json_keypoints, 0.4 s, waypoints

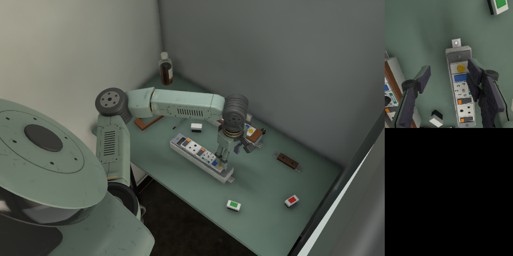R 667 -30 99, 0 1 -100, -99 12 0, 61. Base. Camera 94 -374 1130, 45 40 -80, 65 -76 -1
{"arm": {"points": [666.3, -31.1, 218.6, 706.9, -35.3, 98.7, 626.1, -25.3, 98.6]}, "base": [0.0, 0.0, 0.000]}

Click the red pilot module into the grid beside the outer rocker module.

{"arm": {"points": [691.6, -186.3, 218.1, 731.3, -196.4, 98.2, 652.4, -176.2, 98.0]}, "base": [0.0, 0.1, 0.000]}
